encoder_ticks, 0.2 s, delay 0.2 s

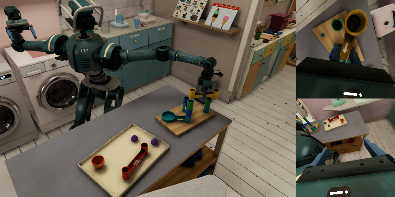R joints 58 79 10 124 -45 90 0, 266 -245 473, 41 73 -55, 89 -46 5, 110. L joints 78 119 -81 45 -85 93 38, -12 804 185, 0 0 -100, 93 37 0, 26. Torso joints 369. Base. Camera 1092 899 889, -76 -32 -57, -39 92 1
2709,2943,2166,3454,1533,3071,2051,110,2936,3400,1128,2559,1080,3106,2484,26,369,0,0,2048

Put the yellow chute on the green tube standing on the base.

2710,2943,2164,3454,1533,3071,2050,110,2962,3511,1092,2714,1089,3090,2521,0,369,0,0,2048
